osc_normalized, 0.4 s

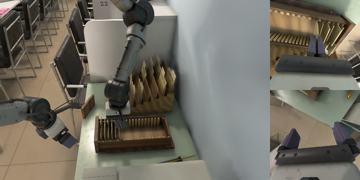R 276 11 197, 2 39 -92, 100 -5 0, 94. L 318 226 128, 0 1 -100, -62 -78 0, 3. Base. Camera 800 -163 780, -56 56 -61, 70 71 1

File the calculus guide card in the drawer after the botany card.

[0.000, 0.000, 0.000, 0.000, 0.000, 0.000, -1.00, 0.000, 0.005, -0.173, 0.001, 0.004, 0.000, 0.71, 0.000, 0.000, 0.000]
